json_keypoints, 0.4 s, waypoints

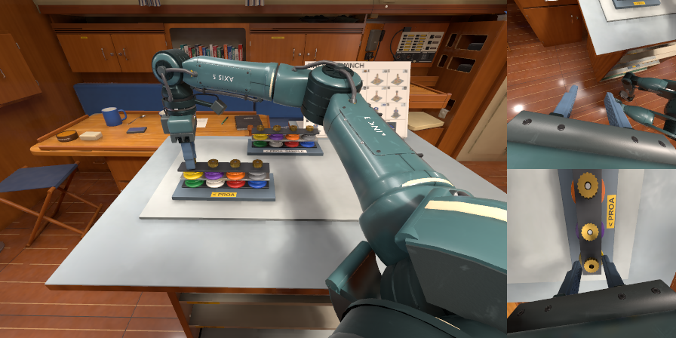R 544 -228 100, 0 0 -100, -86 51 0, 38. L 419 279 172, 22 -54 -81, -93 -37 0, 50. Base. Head -40 33. Camera 97 -57 369, 64 -54 -55, -64 -77 0
{"right": {"points": [544.5, -228.0, 219.8, 569.3, -242.9, 99.8, 519.4, -213.7, 99.8]}, "left": {"points": [392.8, 344.7, 269.5, 386.6, 266.2, 172.4, 451.7, 292.4, 172.4]}, "base": [0.0, 0.0, 0.000], "head": [-0.698, 0.584]}

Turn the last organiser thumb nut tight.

{"right": {"points": [540.2, -224.6, 217.8, 564.7, -239.7, 97.8, 514.9, -210.6, 97.8]}, "left": {"points": [393.6, 344.2, 270.2, 387.1, 266.0, 172.9, 452.2, 292.2, 172.8]}, "base": [0.0, 0.1, 0.000], "head": [-0.692, 0.584]}
